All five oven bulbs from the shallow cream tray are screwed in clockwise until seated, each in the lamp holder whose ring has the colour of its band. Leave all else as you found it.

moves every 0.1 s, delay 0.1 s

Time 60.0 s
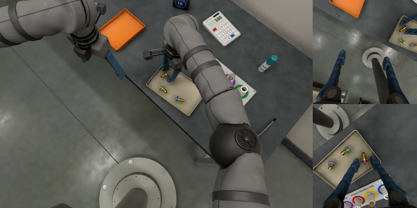C573 R512680335492600496461500592037e539600258 L457647326500600500589500454124e377595305

R500500500500500500477
hold
hold
hold
hold
hold
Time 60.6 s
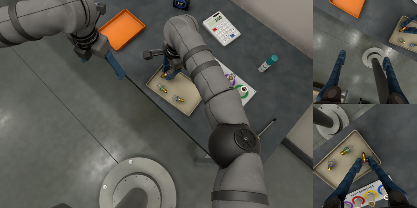C573 R512680335492600496461500592020e539600258 L457647326500600500589500454124e377595305

hold
R500500500500500500504
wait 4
R500485500
R501469500501500499500e519482501
R505451501506498495500e536470499
R510445501512495491500
R515452502517492486500
R519464503519490483500
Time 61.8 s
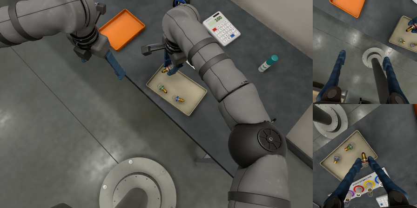C573 R514664336499600506458494590020e554589257 L457647326500600500589500454124e377595305

R522477504520489480500
R525484504521489479500
R527489504521490478500
R529492504521491477500
R531494504520491476500
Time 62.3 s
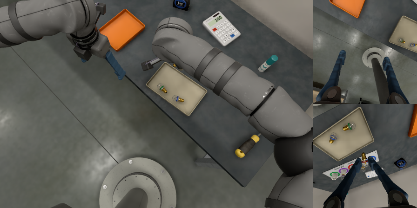C573 R525655337525589538441483579020e566582253 L457647326500600500589500454124e377595305

R533495504519492475500
R535497504519492475500
R538499505519493475500
R541503504518494474500e508510495
R545506504518495474500e507514495
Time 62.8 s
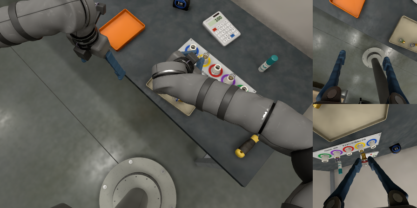C573 R540654339547560565426487566020e572584250 L457647326500600500589500454124e377595305

R550513503517495474500
R552520503515496476500
R542526502510498483500e506533491
R527526502e505532491
R513519500502500497500e504523493
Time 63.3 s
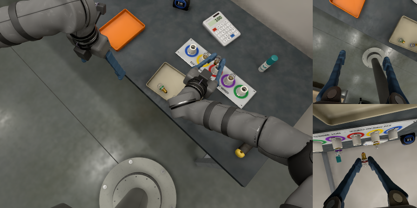C573 R560661341558527577420499560020e574595247 L457647326500600500589500454124e377595305

hold
R501503500
hold
hold
R500500500
R500502500
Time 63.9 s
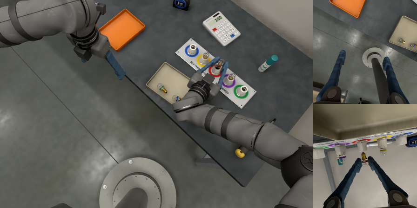C573 R562665341558525577420500560020e575598246 L457647326500600500589500454124e377595305

R500505500
R500507500
R500507500
R500507500
R500507500
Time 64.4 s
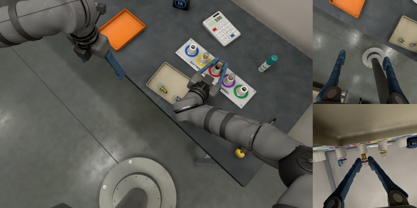C573 R563667341558525577420500560020e574600246 L457647326500600500589500454124e377595305

R500507500
R500506500
R500505500
R500504500
R500504500
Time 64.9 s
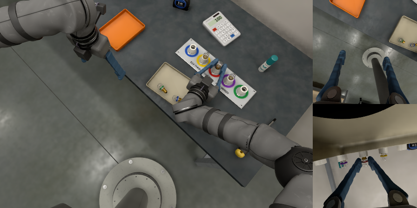C573 R562669341558525577420500560020e573601246 L457647326500600500589500454124e377595305

hold
R500500500
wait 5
R500500500500500500513
hold
hold
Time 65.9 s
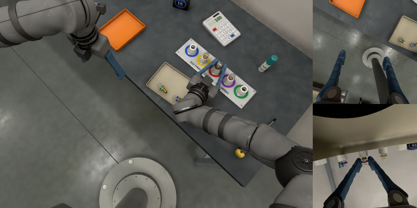C573 R562669341558525577420500560020e573601246 L457647326500600500589500454124e377595305

hold
hold
hold
R500500500496499501500
R500501500490498503500
R501500500482497504500
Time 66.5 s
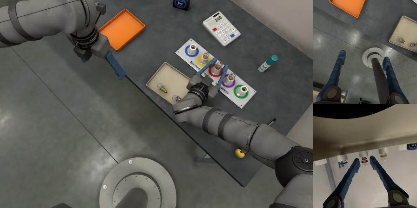C573 R562669341557527577420501560033e574599246 L457647326500600500589500454124e377595305

R500501499475496506500
R499500499471494507500
R499500499469492508500
R499500499469490509500
R498499499469489509500
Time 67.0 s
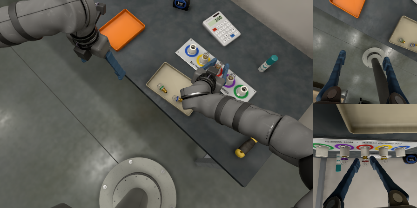C573 R563670340548559564415515550033e578584246 L457647326500600500589500454124e377595305

R498499499469487510500
R498499499469485510500
R498499499470484511500
R498498499471482511500
R498499499472479512500
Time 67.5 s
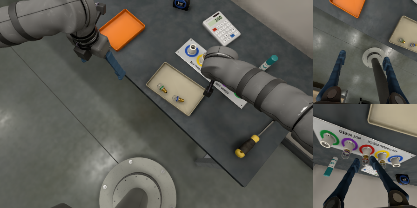C573 R562669340527589537405519523033e577578247 L457647326500600500589500454124e377595305

R499499499472475512500
R498500498475474512500
R497500498481474510500
R498500498488480507484
hold
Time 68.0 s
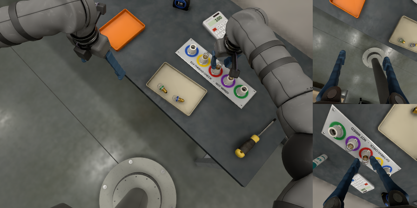C573 R561669340503600508402504483033e564588253 L457647326500600500589500454124e377595305

hold
hold
hold
hold
hold
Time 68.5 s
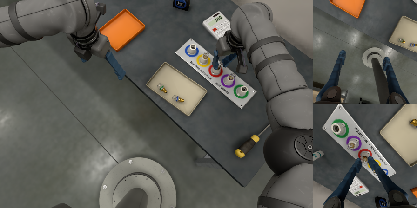C573 R561669339501600505403502477020e562588254 L457647326500600500589500454124e377595305

hold
R500501500501524501500
R500501500501549503500e500495500
R500501500501568504500e499494501
R500501500501573504500e497494502
R500501500501574504500e498495501
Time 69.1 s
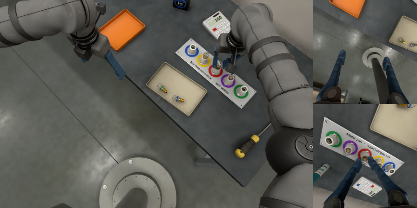C573 R561669339501600505405499532020e562586254 L457647326500600500589500454124e377595305

R500501500501574504500e499495501
R500501500501573504500e499495501
R500501500501573504500e499495501
R500501500501573504500
R500501500501574504500
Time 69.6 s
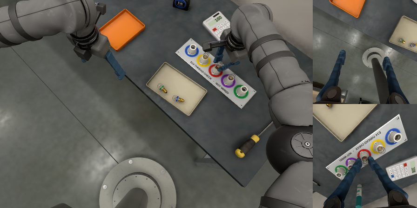C573 R561669339501600505487495599021e561584255 L457647326500600500589500454124e377595305

R500501500501574504500
R500501501501574504500
R500501501501574504500
R500501501501574504500
R500501501501574504500e501503499
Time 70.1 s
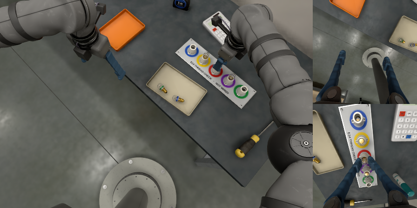C573 R561669339501600505583496555021e561583255 L457647326500600500589500454124e377595305

R500501501501573504500
R500501501501574504500
R500500501501574504500
R500500501501574504500
R500500501502573504500e503502499
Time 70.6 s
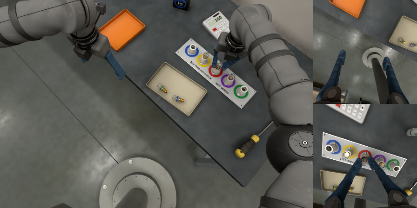C573 R561669339502600505586501449021e560584255 L457647326500600500589500454124e377595305

R501500501502573504500e503502499
R501500501502574504500e504503498
R500500500502574505500
R500501500502574504500
R500501500501574504500
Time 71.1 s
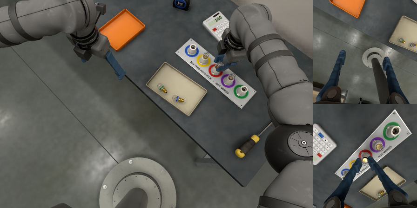C573 R561669339501600505493505400021e561584255 L457647326500600500589500454124e377595305

R500501500501570503510
R500500500501549502500
R500500500501525501500
hold
R500500501500497500500
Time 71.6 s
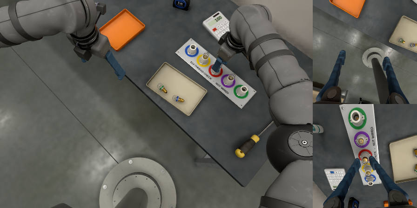C573 R561670339502600505426505433031e561583255 L457647326500600500589500454124e377595305

R501500501499475499500e498500501
R500500500499452498500e499502500
R500500500499434497500e502503499
R500500500499428496500e503504498
R500500500499426496500e503505498
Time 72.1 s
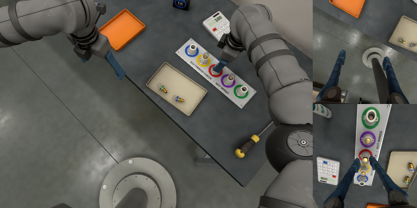C573 R561669339501600505473505404031e561584255 L457647326500600500589500454124e377595305

R500500500499426496500e503505498
R500500500499426497500e503506498
R500501500499427496500e502505499
R500500500499427496500
R500500500499426496500
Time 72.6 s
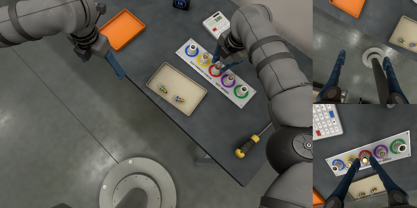C573 R562669339501600505574503433031e562587254 L457647326500600500589500454124e377595305

R500500500499426496500
R500500500499426496500
R500500500499427496500e501503499
R500501500499427496500e501503499
R500500500499426496500e500503499
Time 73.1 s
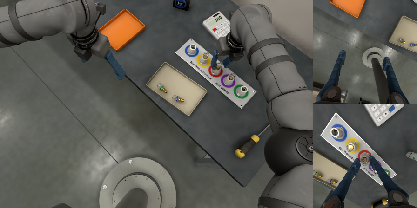C573 R561670339501600505593497537031e562589254 L457647326500600500589500454124e377595305

R500500500499426497500e500504499
R501500500499426496500e500504499
R501500500499427496500e500504499
R500500500500426496500e500504499
R500500500499426496500e500504499
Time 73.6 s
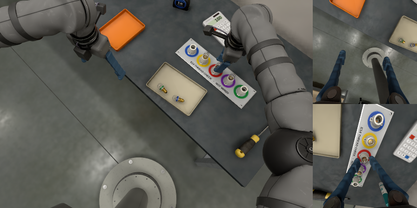C573 R562669339501600505507495600031e562591254 L457647326500600500589500454124e377595305

R500501500499426496500e500504500
R500500501499427496500
R500500501499427497500
R500500500499430497487
R500501500500451498500
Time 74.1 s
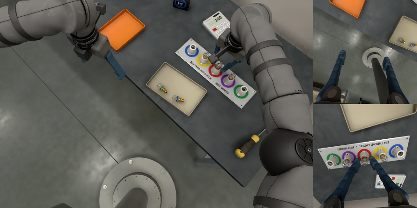C573 R562669339501600504414499551031e561593254 L457647326500600500589500454124e377595305

R499500500500474499500
hold
hold
R500500500
hold
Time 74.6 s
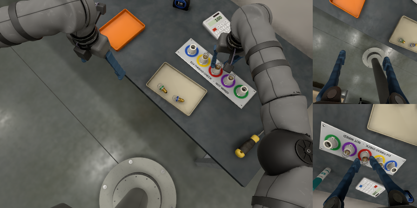C573 R561670339501600504402500520031e561594254 L457647326500600500589500454124e377595305

hold
R500500500501505500500
R500500500501525501500
R500500500501549502500e502495500
R500500500500566504500e499494501
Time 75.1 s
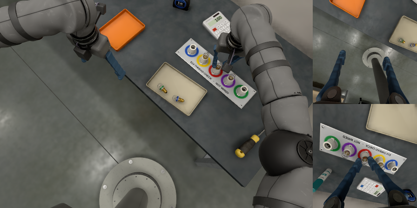C573 R561670339501600505404500528021e562594253 L457647326500600500589500454124e377595305

R500500500501572504500e500494501
R500500500501573504500e501496500
R500500500501574504500e501496500
R500500500501574504500e501496500
R500500500501571504500e501496500
